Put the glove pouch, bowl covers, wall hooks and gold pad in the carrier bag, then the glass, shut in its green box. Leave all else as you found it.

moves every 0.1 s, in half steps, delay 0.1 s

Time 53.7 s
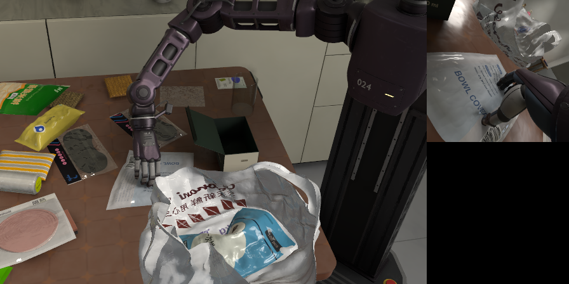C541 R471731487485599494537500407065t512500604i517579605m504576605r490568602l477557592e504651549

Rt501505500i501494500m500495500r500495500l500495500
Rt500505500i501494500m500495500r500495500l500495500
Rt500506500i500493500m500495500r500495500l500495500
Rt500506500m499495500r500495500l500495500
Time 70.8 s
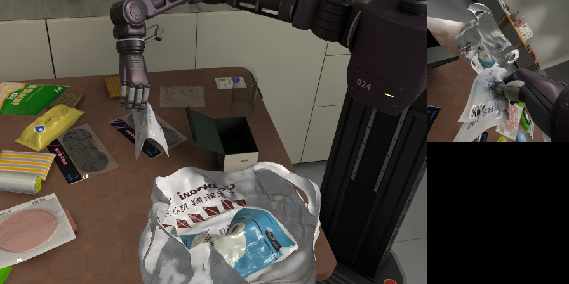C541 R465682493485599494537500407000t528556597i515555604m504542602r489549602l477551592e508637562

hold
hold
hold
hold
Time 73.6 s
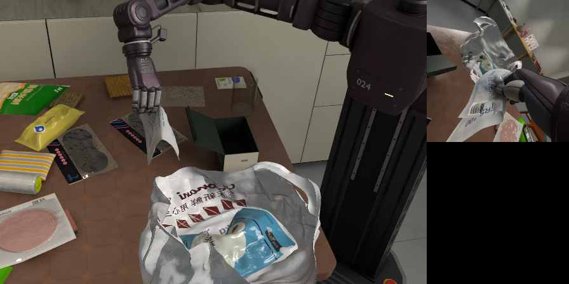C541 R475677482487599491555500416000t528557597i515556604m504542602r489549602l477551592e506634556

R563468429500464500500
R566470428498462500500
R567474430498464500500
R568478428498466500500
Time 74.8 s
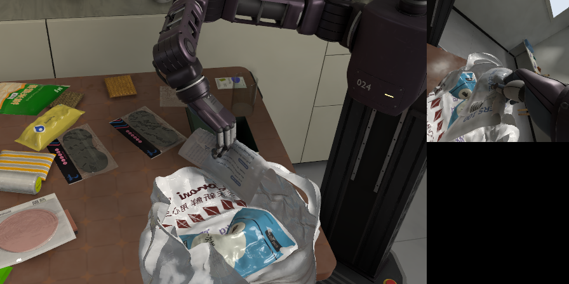C541 R512670440494599484594500466000t529557597i515556604m504542602r489549602l477551592e503628517

R545532454500482500500e511510449
R531552467498490500500e505522462
R520568478498494500500
R511578488
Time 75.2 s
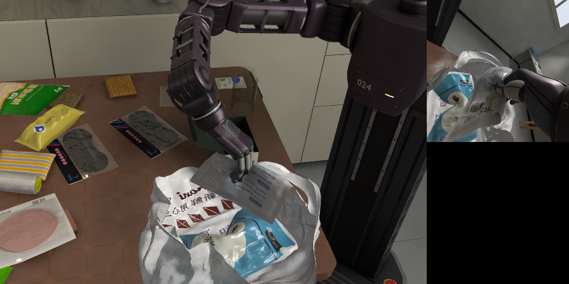C541 R519679432496599484597500475000t529558597i515556604m504542602r489549602l477551592e504631508

R508582492
R506580493
R505576495e501532490
R504566499e502528490
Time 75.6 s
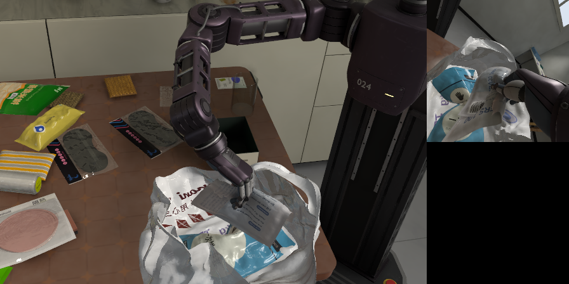C541 R520695431496599484597500475000t529558597i515556604m504542602r489549602l477551592e505640505

R504558499
R504552499
R502548500
R502548500
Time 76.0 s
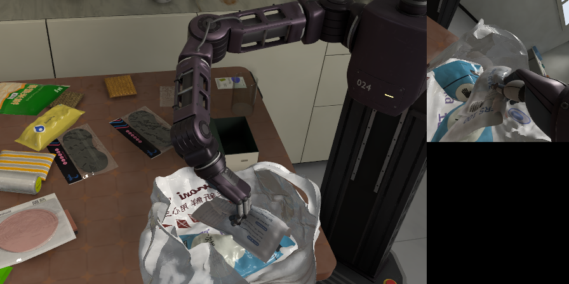C541 R520706431496599483597500475000t529558596i515556604m504542602r489549602l477551592e505645504

R502546500
R502540500
R502534500
R502522500
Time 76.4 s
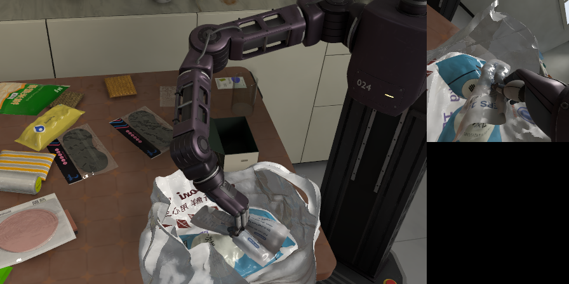C541 R520715431496599483597500475000t529558596i515556604m504542602r489549602l477551592e506650503

R502514500500500502500
hold
R504502501
hold
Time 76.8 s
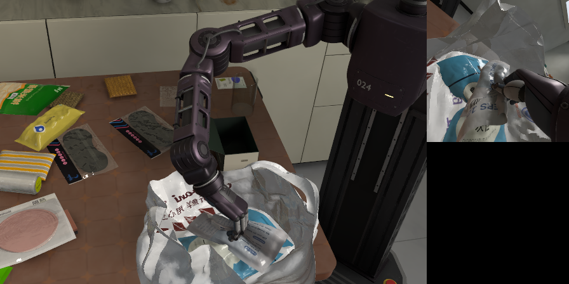C541 R520717431495598483597500475000t529558596i515556604m504542602r489549602l477551592e506651503

hold
hold
hold
hold
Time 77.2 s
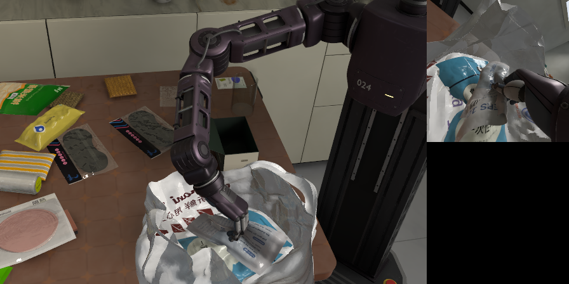C541 R520717431495598483597500475000t529559596i515557604m504542602r489549602l477551592e506651503

Rt489504498i502491498r500501500
Rt486490505i501497500m500508503r500507501l500506501
Rt484465510i501509501m500517504r500513501l499516502
Rt485453508i501515501m500526503r500522500l498520500
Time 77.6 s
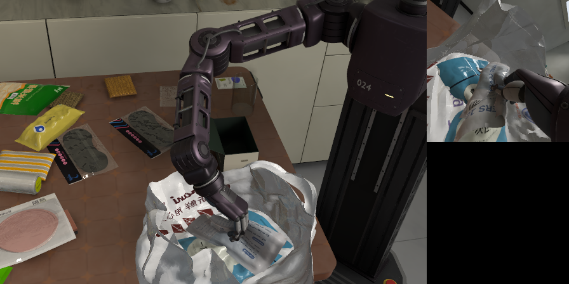C541 R520717431495598483597500475000t523547602i515559605m504550605r489556603l476558593e506651503

Rt490459503i501515500r500517499l499516498
Rt494466496i503512499m500514499l501509498
Rt496476495i504508499r500504499
Rt497484495i502502500
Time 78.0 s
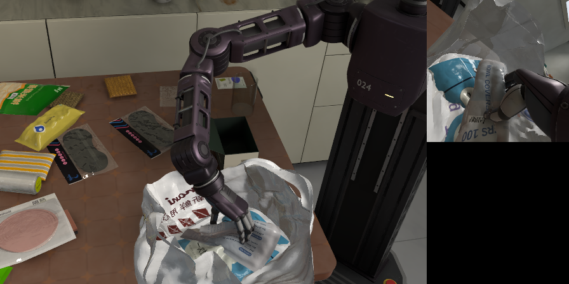C541 R520717431495598483597500475062t511500603i518576605m504572605r489573602l476575592e506651503

Rt500499500i500496501m500498500r500496500l501497500
Rt502518503i499490501m500495500r500493500l500494500
Rt503530502i499486500m500492499
Rt503529499i499487499
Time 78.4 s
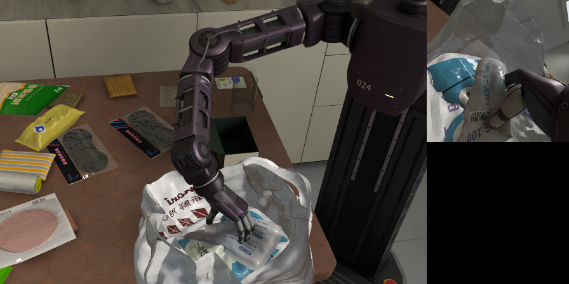C541 R520717431495598483597500475044t512510604i518567606m504568605r489568602l477569592e506651503

Ri500490498m500493499r500496500l500495500
Rt500507499i500493499m500492500r500490500l500490500
Rt499500500m500492500r500488500l500488500
Rt499497500m500494500r500490500l500490500
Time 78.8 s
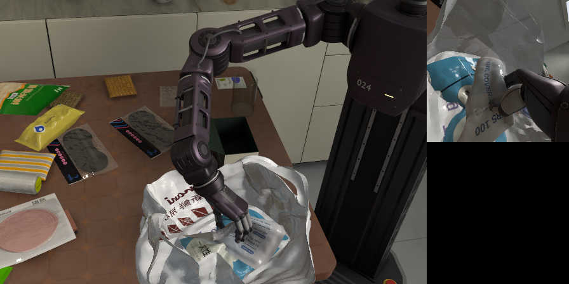C541 R520717431495598483597500475019t513526603i517557604m504558604r489558602l477560592e506651503

R502498499t500497500m500496500r500493500l500493500
R502494499t500497501
R502486500t500497501i500500501m500499501
R502474500r500499500e497480505
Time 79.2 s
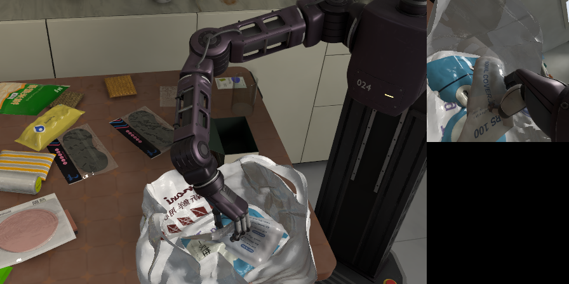C541 R520716431495599483597500475021t513522604i517556605m504554605r489551602l477553592e506651503

R502464500i500499500m500499500r500498500l500498500e495474503
R502452500m500498500e495468505
R503444503500502500500r500498500
R500434506500508500500
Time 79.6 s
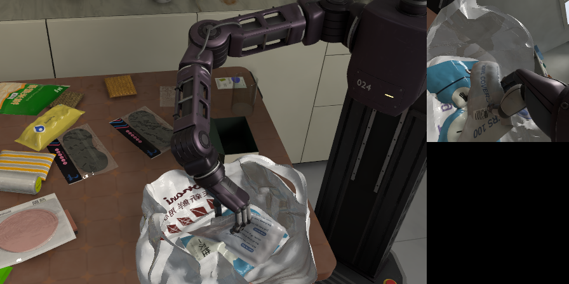C541 R520707431495598483597500475021t513521604i517555605m504553605r489549602l477551592e505645504

R499428510500512500500l500499500
R497420514500516500500
R494416517500518500500
R493414519502520500500i500502500m500503500r500502500l500502500e494448542
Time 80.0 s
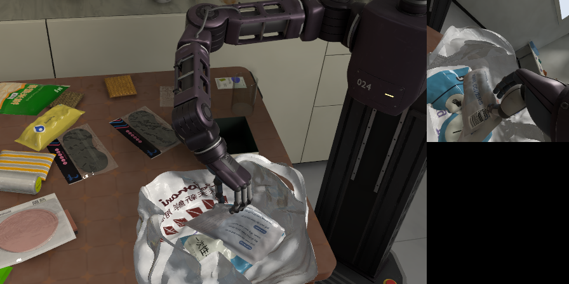C541 R519692433493598484594500465020t513521604i517555605m504552605r489549602l477550592e503638511

R493416519502520500500t499488500i500514500m500517500r500517500l501516501e496446538
R496428516500518500500t499485501i500517501r500524500l499522501
R499458510t500487500m500512500l499519499
R501486504500504500500m500508500l501509498
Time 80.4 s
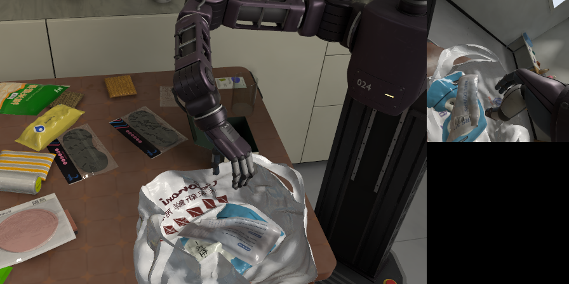C541 R517679437491598484589501454049t512508605i517571606m504569605r489570603l476572593e503630517

Rl501503499
Rt500499500m500503500
Rr500501500
hold
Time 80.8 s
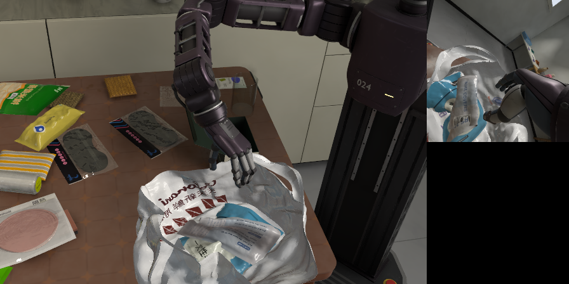C541 R517679437491598485589501454055t513505604i517572606m504573605r489573602l477574592e503629517

hold
hold
hold
hold
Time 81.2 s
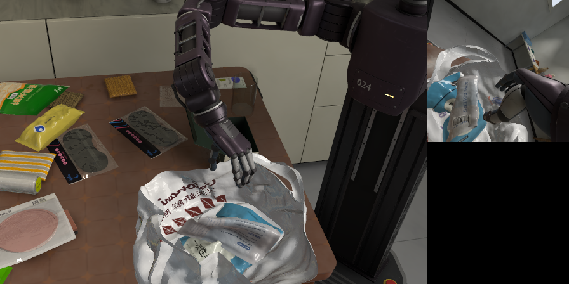C541 R517679437491598485589501454055t513505604i517572606m504573605r489574602l477574592e503629517

hold
hold
hold
hold
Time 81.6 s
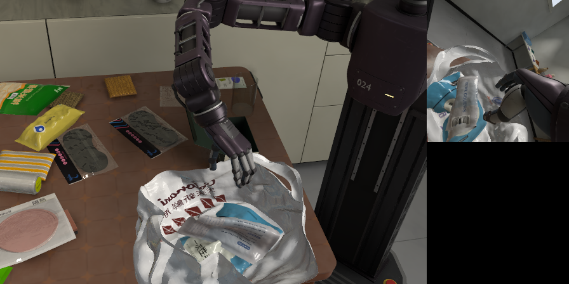C541 R517679437491598485589501454055t513505604i517572606m504573605r489574602l477574592e503629517

hold
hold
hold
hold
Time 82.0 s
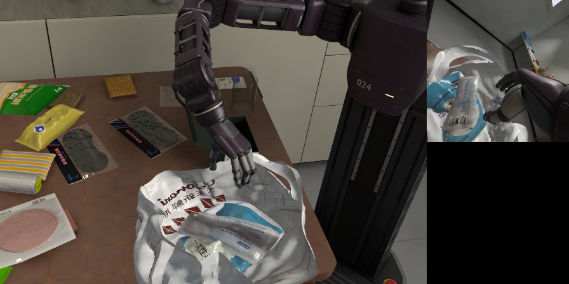C541 R517679437491598485589501454055t513505604i517572606m504573605r489574602l477574592e503629517

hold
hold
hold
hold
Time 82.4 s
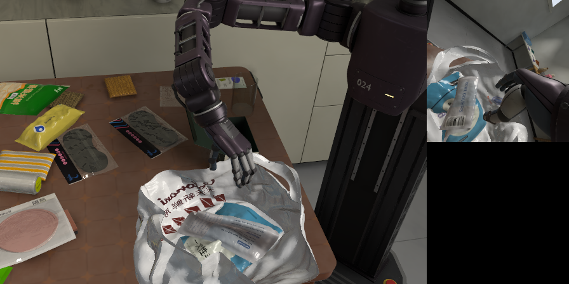C541 R517679437491598485589501454055t513505604i517572606m504573605r489574602l477574592e503629517

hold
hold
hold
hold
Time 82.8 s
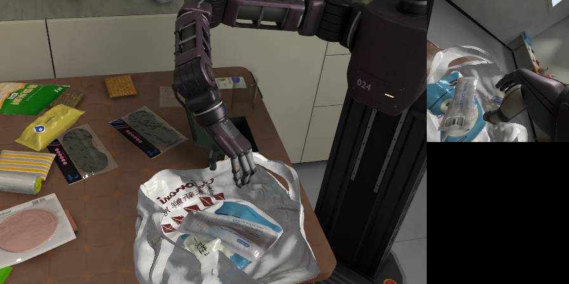C541 R517679437491598485589501454055t513505604i517572606m504573605r489574602l477574592e503629517

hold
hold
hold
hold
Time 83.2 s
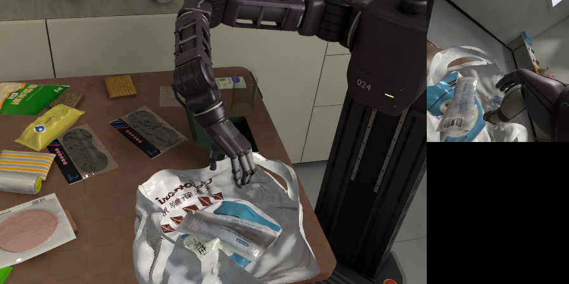C541 R517679437491598485589501454055t513505604i517572606m504573605r489574602l477574592e503629517

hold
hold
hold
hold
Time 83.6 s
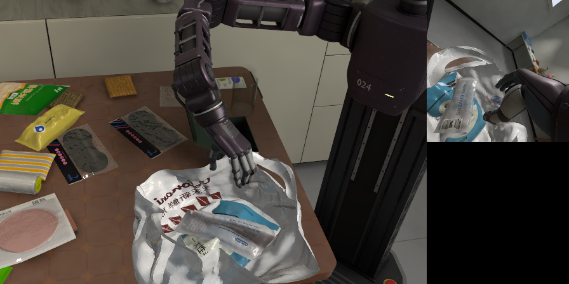C541 R517679437491598485589501454055t513505604i517572606m504573605r489574602l477574592e503629517

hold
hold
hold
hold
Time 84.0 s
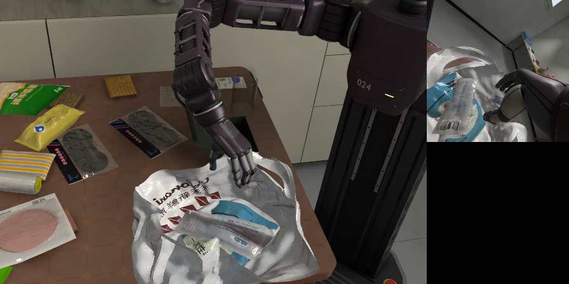C541 R517679437491598485589501454055t513505604i517572606m504573605r489574602l477574592e503629517

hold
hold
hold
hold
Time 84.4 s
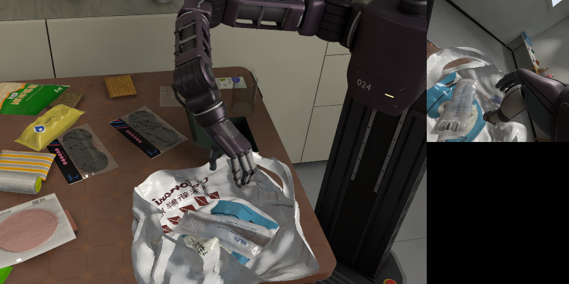C541 R517679437491598485589501454055t513505604i517572606m504573605r489574602l477574592e503629517

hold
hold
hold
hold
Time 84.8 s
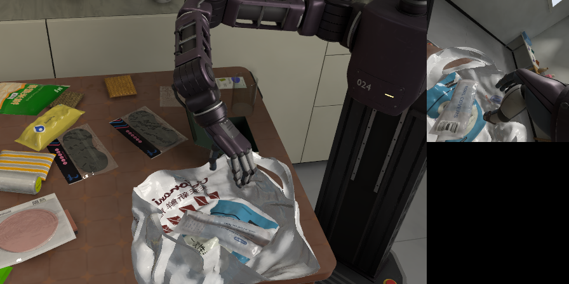C541 R517679437491598485589501454055t513505604i517572606m504573605r489574602l477574592e503629517

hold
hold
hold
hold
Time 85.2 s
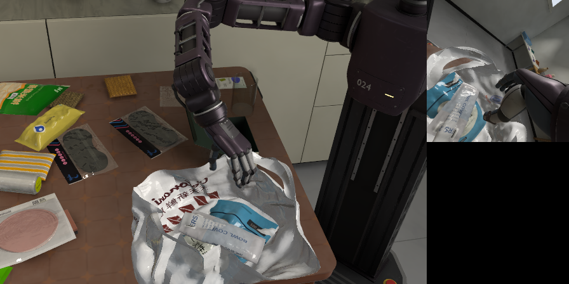C541 R517679437491598485589501454055t513505604i517572606m504573605r489574602l477574592e503629517

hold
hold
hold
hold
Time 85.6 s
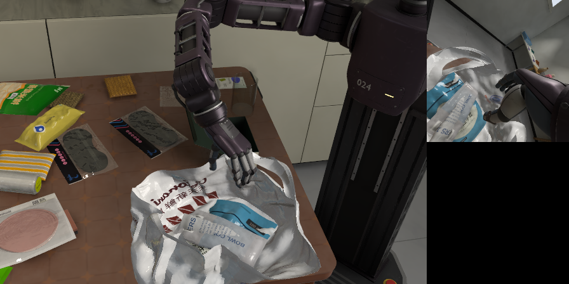C541 R517679437491598485589501454055t513505604i517572606m504573605r489574602l477574592e503629517

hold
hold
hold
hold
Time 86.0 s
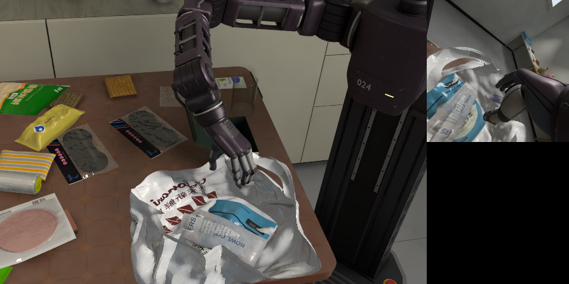C541 R517679437491598485589501454055t513505604i517572606m504573605r489574602l477574592e503629517

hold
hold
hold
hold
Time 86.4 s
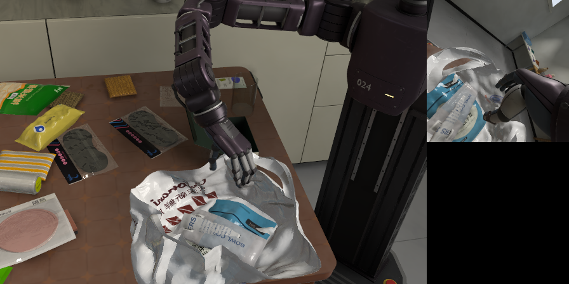C541 R517679437491598485589501454055t513505604i517572606m504573605r489574602l477574592e503629517

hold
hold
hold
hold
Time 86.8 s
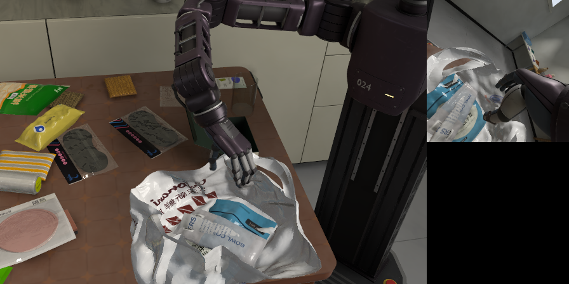C541 R517679437491598485589501454055t513505604i517572606m504573605r489574602l477574592e503629517

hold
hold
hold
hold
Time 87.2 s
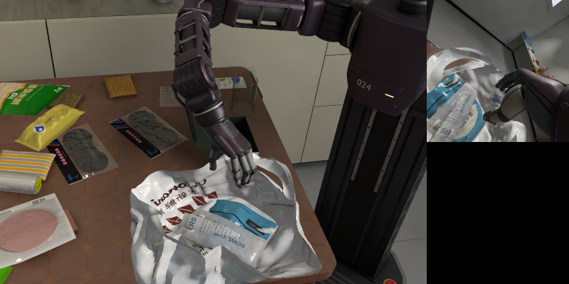C541 R517679437491598485589501454055t513505604i517572606m504573605r489574602l477574592e503629517

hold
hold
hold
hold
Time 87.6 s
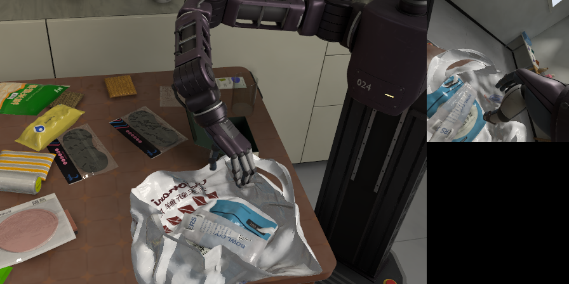C541 R517679437491598485589501454055t513505604i517572606m504573605r489574602l477574592e503629517

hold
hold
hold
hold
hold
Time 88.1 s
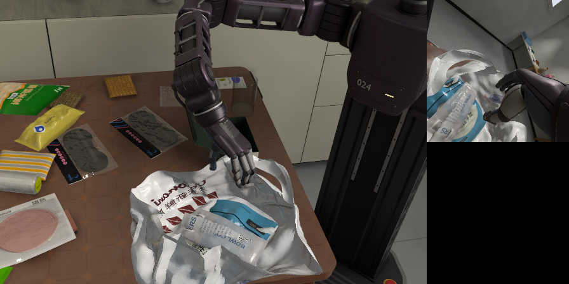C541 R517679437491598485589501454055t513505604i517572606m504573605r489574602l477574592e503629517

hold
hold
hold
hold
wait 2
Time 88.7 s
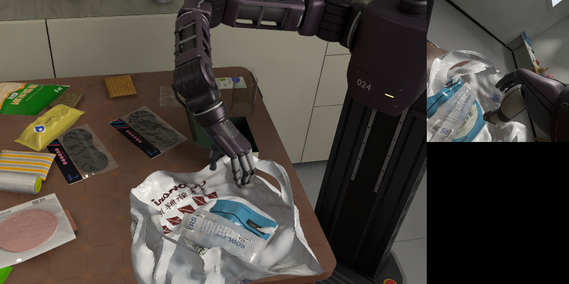C541 R517679437491598485589501454055t513505604i517572606m504573605r489574602l477574592e503629517

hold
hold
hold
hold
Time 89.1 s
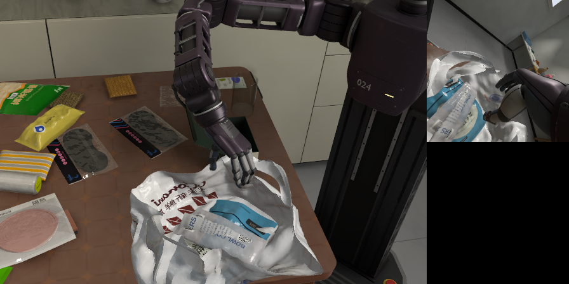C541 R517679437491598485589501454055t513505604i517572606m504573605r489574602l477574592e503629517

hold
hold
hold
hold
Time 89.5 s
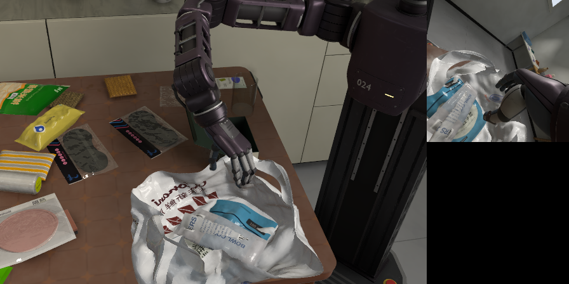C541 R517679437491598485589501454055t513505604i517572606m504573605r489574602l477574592e503629517

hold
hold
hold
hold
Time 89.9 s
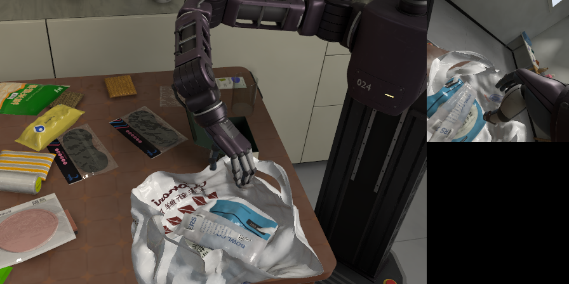C541 R517679437491598485589501454055t513505604i517572606m504573605r489574602l477574592e503629517

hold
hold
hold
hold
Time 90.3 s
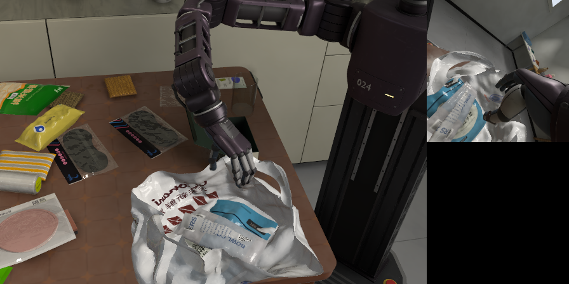C541 R517679437491598485589501454055t513505604i517572606m504573605r489574602l477574592e503629517

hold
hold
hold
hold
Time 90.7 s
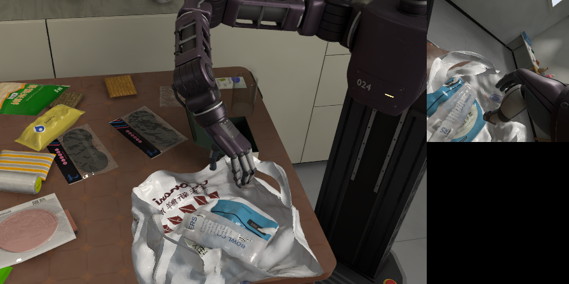C541 R517679437491598485589501454055t513505604i517572606m504573605r489574602l477574592e503629517

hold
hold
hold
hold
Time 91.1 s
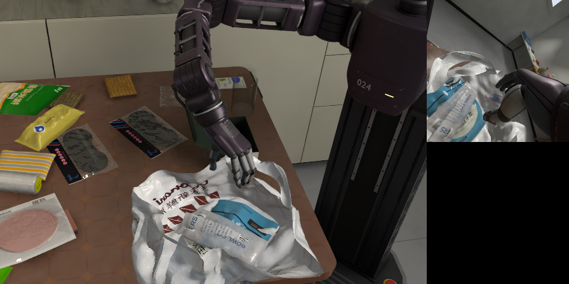C541 R517679437491598485589501454055t513505604i517572606m504573605r489574602l477574592e503629517

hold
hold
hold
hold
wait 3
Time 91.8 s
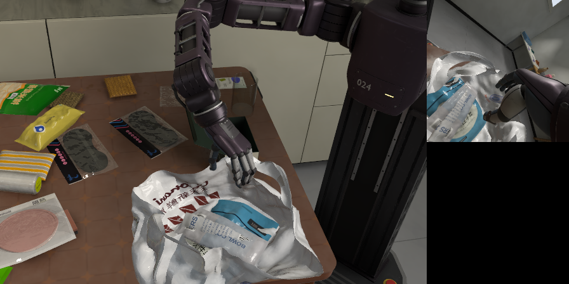C541 R517679437491598485589501454055t513505604i517572606m504573605r489574602l477574592e503629517

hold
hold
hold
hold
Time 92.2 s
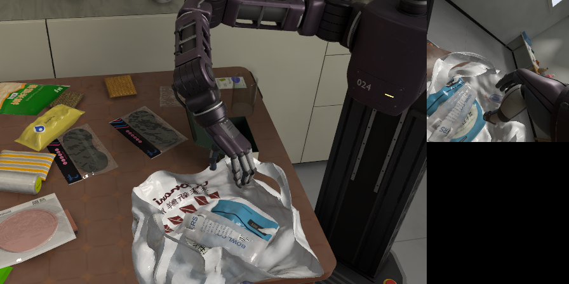C541 R517679437491598485589501454055t513505604i517572606m504573605r489574602l477574592e503629517

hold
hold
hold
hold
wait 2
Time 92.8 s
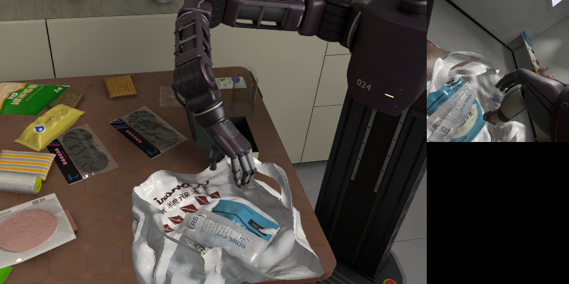C541 R517679437491598485589501454055t513505604i517572606m504573605r489574602l477574592e503629517

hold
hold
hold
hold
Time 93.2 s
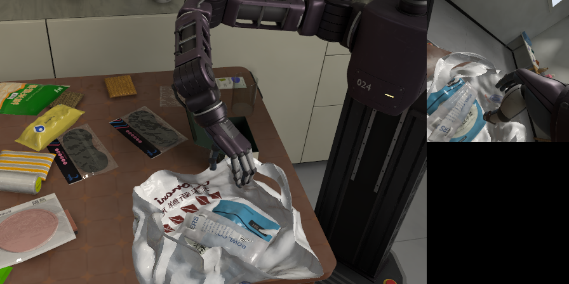C541 R517679437491598485589501454055t513505604i517572606m504573605r489574602l477574592e503629517

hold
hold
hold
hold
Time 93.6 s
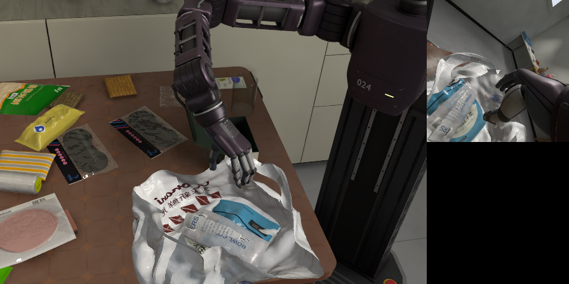C541 R517679437491598485589501454055t513505604i517572606m504573605r489574602l477574592e503629517

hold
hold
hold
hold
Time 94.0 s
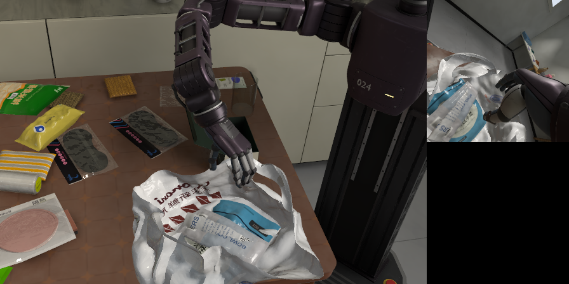C541 R517679437491598485589501454055t513505604i517572606m504573605r489574602l477574592e503629517

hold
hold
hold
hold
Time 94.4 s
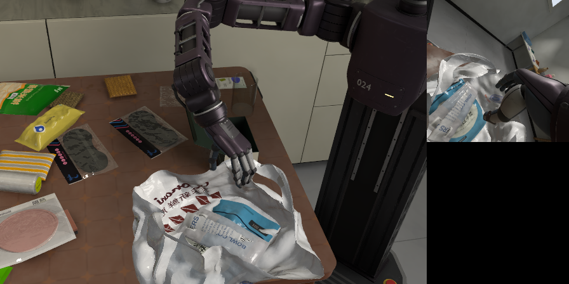C541 R517679437491598485589501454055t513505604i517572606m504573605r489574602l477574592e503629517

B500500497
B500500488
B500500476
B499500464
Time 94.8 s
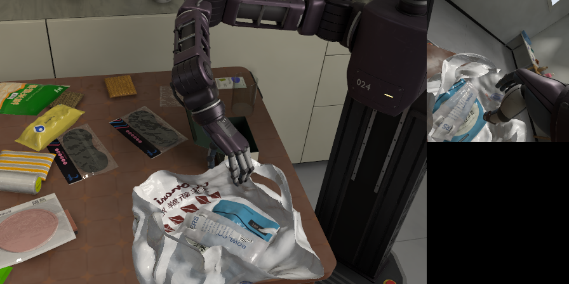C541 R514679440491598485587501451055t513505604i517572606m504573605r489574602l477574592e503629521

B499500453
B499500444
B499500435
B498499429
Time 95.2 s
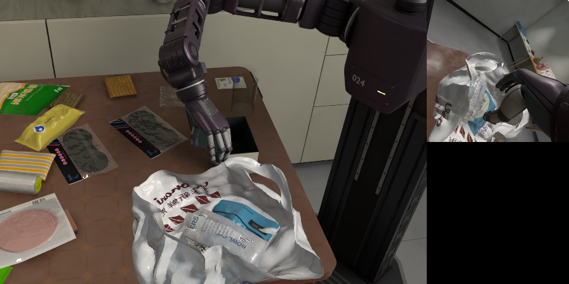C541 R504679458489598487578501438055t513505604i517572606m504573605r489574602l477574592e505629540

B498499424
B499500421
B499500420
B498500421
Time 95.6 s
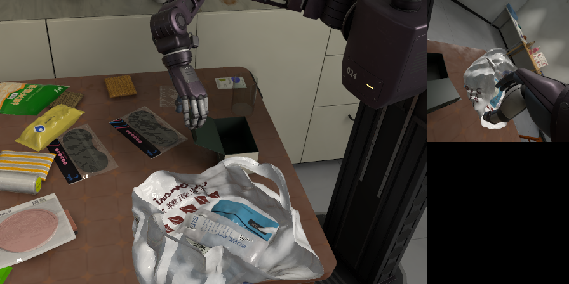C541 R494679488486598490562501422055t513505604i517572606m504573605r489574602l477574592e514629567

B498500424
B499500429
B499500436
B499500445
